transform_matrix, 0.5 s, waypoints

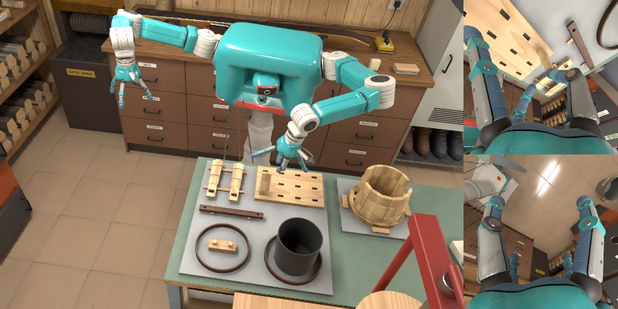R 441 -422 291, -1 -1 -100, -1 -100 1, 126, tips 0 -73 123, 72 0 123, 0 72 123, -72 0 123. L 516 138 176, 3 -23 -97, 99 17 -1, 27, tips 0 20 123, 94 0 111, 0 -20 123, -96 0 108. Base. Camera 1431 164 1060, -71 -15 -69, -25 97 5
right matrix: 1.000 -0.008 -0.006 0.441 -0.008 -1.000 -0.009 -0.422 -0.006 0.009 -1.000 0.291; gripper: 0.126; thumb: 0.000 -0.073 0.123; index: 0.072 0.000 0.123; middle: 0.000 0.072 0.123; ring: -0.072 0.000 0.123
left matrix: -0.163 0.986 0.032 0.516 0.960 0.166 -0.227 0.138 -0.230 -0.006 -0.973 0.176; gripper: 0.027; thumb: 0.000 0.020 0.123; index: 0.094 0.000 0.111; middle: 0.000 -0.020 0.123; ring: -0.096 0.000 0.108
base: 0.000 0.000 0.000

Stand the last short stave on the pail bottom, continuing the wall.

right matrix: 1.000 -0.008 -0.007 0.441 -0.008 -1.000 -0.008 -0.422 -0.006 0.008 -1.000 0.291
left matrix: -0.119 0.992 0.033 0.528 0.966 0.123 -0.227 0.104 -0.230 0.005 -0.973 0.160; index: 0.097 0.000 0.108; middle: 0.000 -0.019 0.123; ring: -0.096 0.000 0.109
